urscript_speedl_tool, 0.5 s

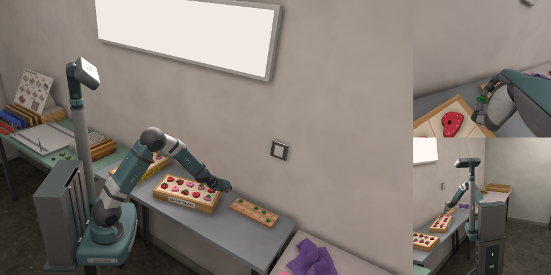R 136 1000 1336, -2 88 48, 100 -1 5, 7, tips 18 31 107, 18 61 109, 6 44 66. Camera 1081, 3 46 89, 100 -6 0

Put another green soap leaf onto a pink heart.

speedl(in_tool([0.131, -0.238, 0.040, 0.20, 0.08, -0.32]), a=5)
rq_move(255)
set_thumb([0.000, 0.000, 0.000])
set_index([0.000, 0.000, 0.000])
set_middle([0.000, 0.002, -0.004])
